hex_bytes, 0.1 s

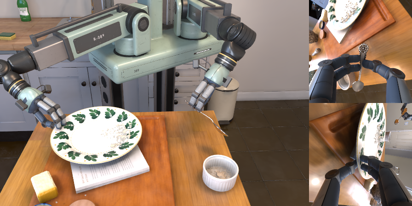R -297 513 679, 74 57 -36, 53 -82 -21, 0, tips 0 -10 145, 12 6 146, -12 7 146. L 119 456 675, -51 80 -31, 36 53 77, 2, tips 0 12 130, 12 -8 130, -12 -6 131. Camera 1507, 0 54 84, 100 0 0

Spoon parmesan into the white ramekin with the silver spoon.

800800800800800800FFF80080080080080080080080080084787B81C74177B823FEC800800800800800800800800800
